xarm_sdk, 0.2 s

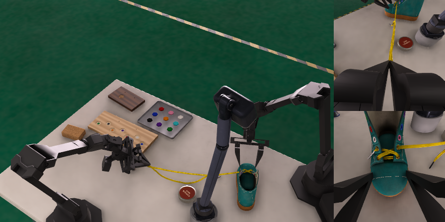R 179 -218 47, -70 23 -67, 32 95 0, 57. L 189 177 128, -4 -69 -72, -100 7 -1, 0. Camera -901 239 1413, 72 -10 -68, -17 -99 -3
right.set_servo_cartesian([179.3, -217.9, 47.3, -179.7, -47.6, 161.1])
right.set_gripper_position(736)
left.set_servo_cartesian([188.5, 176.5, 128.4, -179.1, -44.0, -94.7])
left.set_gripper_position(5)

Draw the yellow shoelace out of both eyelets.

right.set_servo_cartesian([179.3, -218.0, 47.3, -179.8, -47.6, 161.2])
right.set_gripper_position(713)
left.set_servo_cartesian([187.7, 152.8, 124.6, -178.2, -46.1, -95.8])
left.set_gripper_position(0)
